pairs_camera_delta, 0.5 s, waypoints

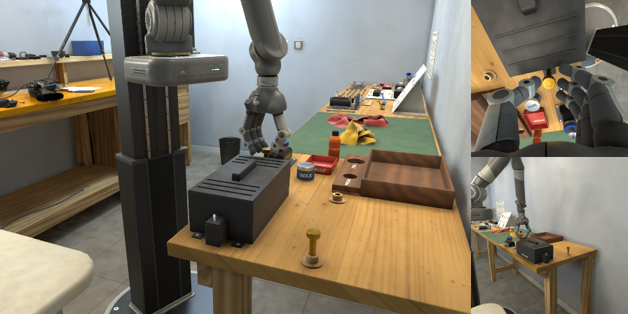R 90 -30 1105, 0 95 30, -77 -19 60, 31, tips 0 -28 176, 30 26 178, 0 26 178, -30 26 178. Base. Camera 440, 0 -95 -30

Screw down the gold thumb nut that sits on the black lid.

position x=+0 y=+0 z=+0 rotation rx=+0.0 ry=+0.4 rz=+0.1 grip=-23 thumb thumb_x=+0 thumb_y=+6 thumb_z=+0 index index_x=+0 index_y=-5 index_z=+0 middle middle_x=+0 middle_y=-6 middle_z=+0 ring ring_x=+0 ring_y=-5 ring_z=+0 | base forward=+0 left=+0 turn_left=+0.0
